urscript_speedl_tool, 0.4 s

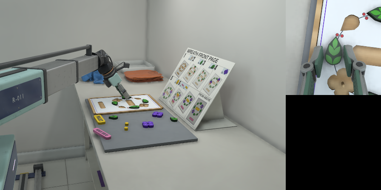R -82 438 1415, 51 82 25, 45 0 -90, 33. Base. Camera 476, 1 30 96, 100 -2 0

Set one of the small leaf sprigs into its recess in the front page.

speedl(in_tool([0.059, 0.102, -0.051, -0.18, 0.00, 0.26]), a=5)
rq_move(167)
set_base([0.000, 0.000, 0.000])
